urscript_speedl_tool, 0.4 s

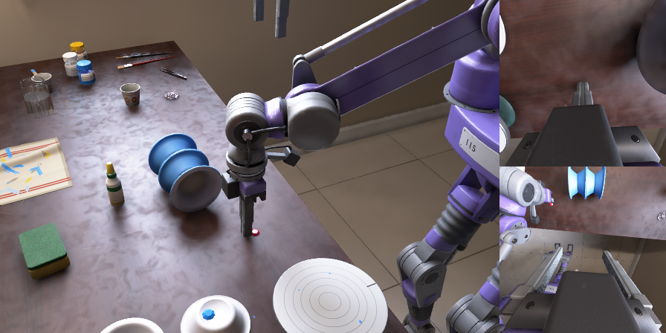R 38 291 817, 0 100 0, -41 0 91, 80. L 0 617 618, 0 100 0, -39 0 92, 0. Camera 630, 1 60 80, 100 -1 0

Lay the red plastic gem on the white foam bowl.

speedl(in_tool([0.000, 0.000, 0.000, 0.00, 0.00, 0.00]), a=5) # right
rq_move(0) # right
speedl(in_tool([-0.035, -0.001, 0.000, 0.00, 0.00, -0.02]), a=5) # left
rq_move(255) # left
